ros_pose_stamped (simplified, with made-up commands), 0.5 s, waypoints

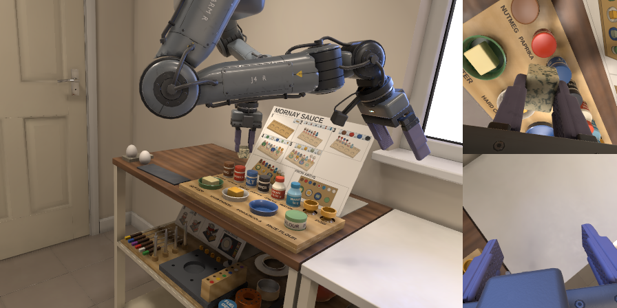R 372 -262 294, 61 -4 -79, 5 -100 9, 94. L 160 204 153, 1 -1 -100, 99 -10 1, 32. Base. Camera -137 -888 453, 22 94 -27, 98 -20 9
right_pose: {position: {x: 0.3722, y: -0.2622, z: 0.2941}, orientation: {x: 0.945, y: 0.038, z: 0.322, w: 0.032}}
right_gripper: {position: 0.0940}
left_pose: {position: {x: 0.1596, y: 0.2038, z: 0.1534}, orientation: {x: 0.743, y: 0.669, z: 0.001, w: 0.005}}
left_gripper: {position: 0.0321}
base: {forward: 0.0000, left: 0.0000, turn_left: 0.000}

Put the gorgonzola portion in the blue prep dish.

right_pose: {position: {x: 0.3725, y: -0.2624, z: 0.2944}, orientation: {x: 0.945, y: 0.038, z: 0.322, w: 0.032}}
left_pose: {position: {x: 0.1827, y: 0.0775, z: 0.1535}, orientation: {x: 0.588, y: 0.809, z: -0.001, w: 0.002}}
left_gripper: {position: 0.0270}
